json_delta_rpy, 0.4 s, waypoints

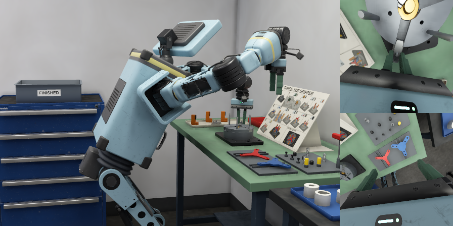R 462 -400 309, 1 0 -100, -27 -96 0, 110. L 558 137 77, 0 0 -100, -86 51 1, 18. Base. Camera -327 -1887 487, 23 96 -17, 97 -24 1

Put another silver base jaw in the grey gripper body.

{"right": {"position": {"x": -0.1, "y": -0.4, "z": -0.1}}, "left": {"position": {"x": -7.7, "y": -13.5, "z": -1.0}, "rotation": {"roll": 0.1, "pitch": 0.0, "yaw": 0.0}, "grip": 0.08}, "base": {"forward": -0.1, "left": 0.0, "turn_left": 0.0}}
